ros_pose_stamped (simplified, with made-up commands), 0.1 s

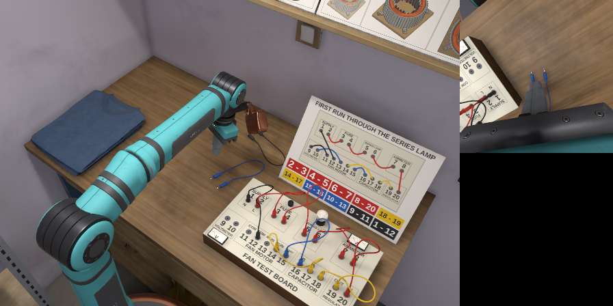R 523 -234 164, -13 16 -98, 78 63 0, 0. Camera -350 -359 1153, 66 6 -75, 9 -100 -1
pose: {position: {x: 0.5230, y: -0.2343, z: 0.1638}, orientation: {x: -0.428, y: -0.898, z: -0.045, w: 0.092}}
gripper: {position: 0.0000}

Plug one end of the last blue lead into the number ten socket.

pose: {position: {x: 0.5229, y: -0.2342, z: 0.1645}, orientation: {x: -0.428, y: -0.898, z: -0.045, w: 0.092}}
gripper: {position: 0.0260}
